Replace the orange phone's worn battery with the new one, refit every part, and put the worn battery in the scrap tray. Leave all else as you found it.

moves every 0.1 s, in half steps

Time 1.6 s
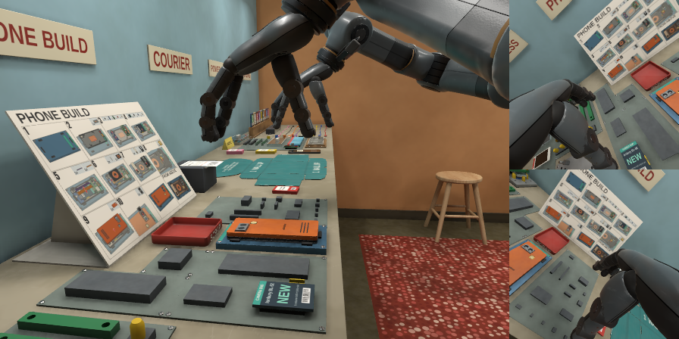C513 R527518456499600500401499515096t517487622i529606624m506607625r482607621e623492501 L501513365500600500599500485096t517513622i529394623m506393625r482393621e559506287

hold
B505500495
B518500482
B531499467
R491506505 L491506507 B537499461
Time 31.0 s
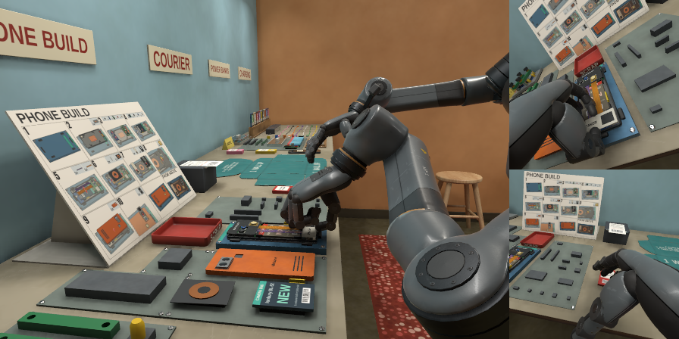C513 R549543483482585450405499533096t517487622i529606623m506607625r482607621e669502495 L523567409497600505600503499009t517472608i525438609m506456572r487460564e546547320

L500490500t501495498i500504498
L500482500
L501472498
L503478499
hold
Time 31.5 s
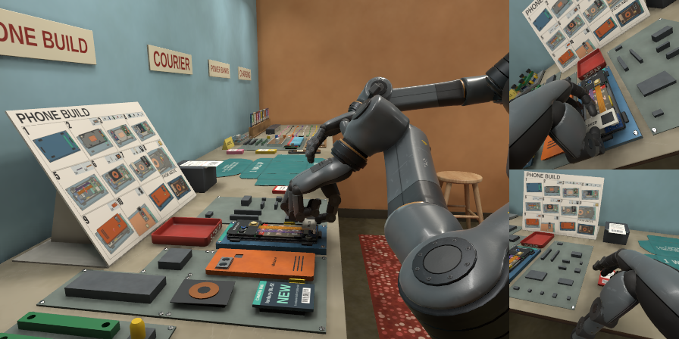C513 R549543483482585450405499533096t517487622i529606623m506607625r482607621e669502495 L523562409497600505600503499008t517471608i525438609m506456572r487460564e545546321

hold
hold
hold
L485492489t500496499i499505498
L466486477498500499500e491482479
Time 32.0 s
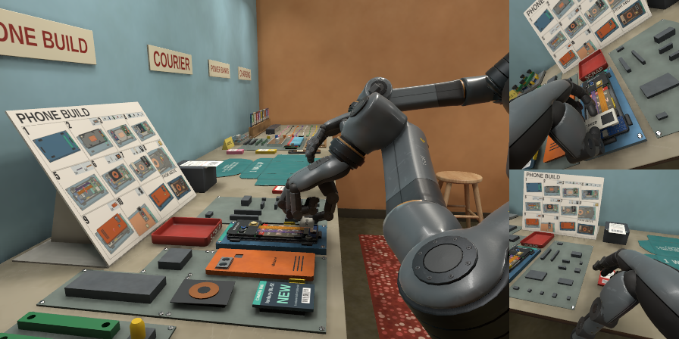C513 R549543483482585450405499533096t517487622i529606623m506607625r482607621e669502495 L521561408497600505600503499008t517471608i525438609m506456572r487460564e545546320

L442486463496500500500
L423490451493500501500m500500499r500499499
L411496443493500501500
L407498442494500500500
L410498441494500500500m500500499r500500499
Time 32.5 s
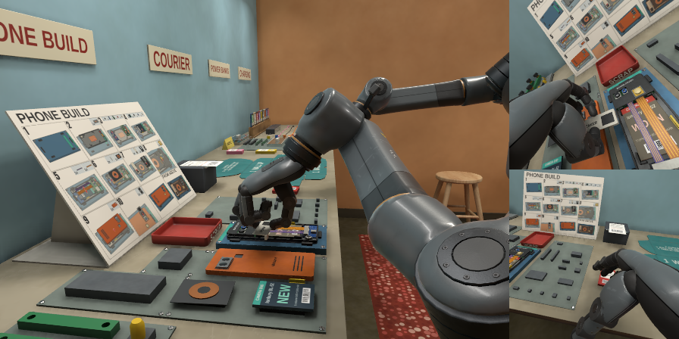C513 R549543483482585450405499533096t517487622i529606623m506607625r482607621e669502495 L499559394498600499600502499008t517472608i525438609m506456571r487459563e543540310

L410498441493498501500e496470464
L407500442493498501500
L407498442493500501500
L409500443493500501500
L409502443492500503500
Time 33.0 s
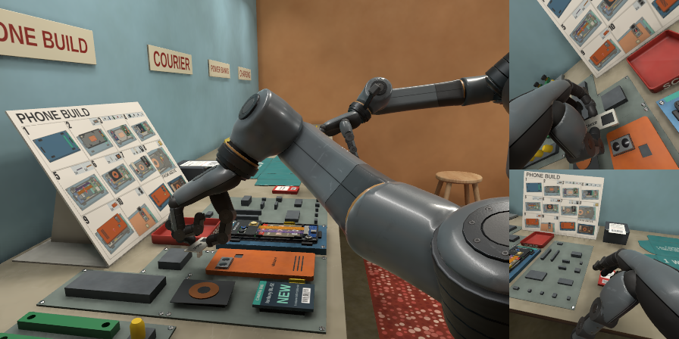C513 R549543483482585450405499533096t517487622i529606623m506607625r482607621e669502495 L474559378497600492600503499008t517472608i525438609m506456570r487459562e542533303

L412508442493500501500
L416512446495500502500m500500499
L442522463497500503500
L471534481r500500499
L492534494
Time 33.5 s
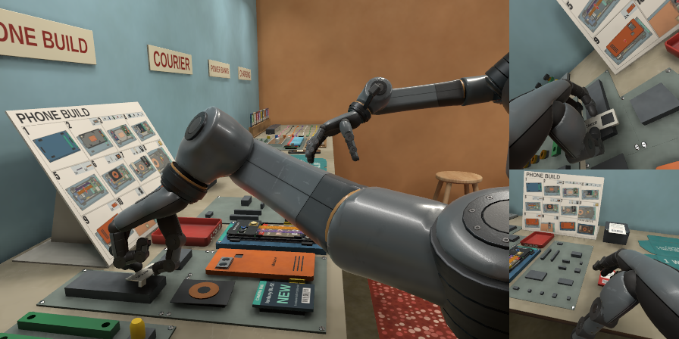C513 R549543483482585450405499533096t517487622i529606623m506607625r482607621e669502495 L458565367496599488600504499008t517472608i525438609m506456569r487459562e541531302

L498522499
L501510503
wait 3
Lt501498500i500502499
Lt500500501i500501500
Lt500501500i500499500
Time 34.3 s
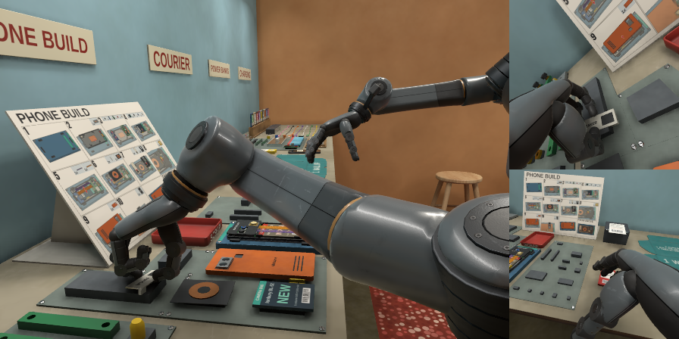C513 R549543483482585450405499533096t517487622i529606623m506607625r482607621e669502495 L458567368496599488600504499008t516471608i525438610m506456569r487459562e542532302

Lt500502500i500498500
Lt500504500i500497500
Lt500504501i500497500
Lt500505500i500494500m500500502r500500502
Lt501503500m500500504r500501503
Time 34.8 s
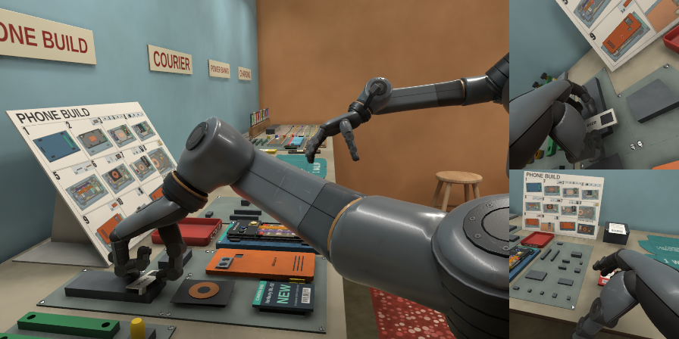C513 R549543483482585450405499533096t517487622i529606623m506607625r482607621e669502495 L458567368496599488600504499016t516477608i526433610m506456570r487459563e542532302

Lm500500504r500501504
Lt501500500m500500503
Li500500499m500500502r500500502
hold
L500494500
L500488500
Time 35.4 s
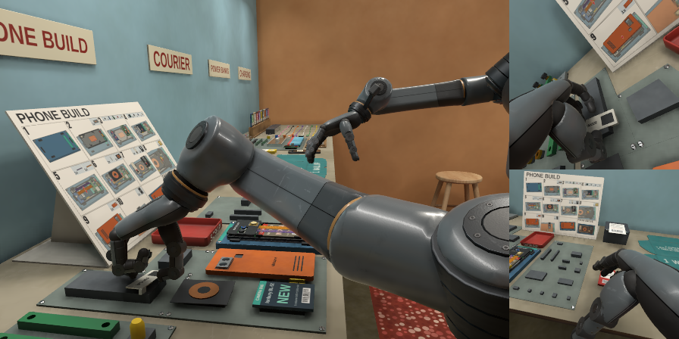C513 R549543483482585450405499533096t517487622i529606623m506607625r482607621e669502495 L458566368496599488600504499017t517477608i526431609m506456575r487460566e542532302

L500482500e494486498
L500480500
L500484500
L501494498
hold
hold
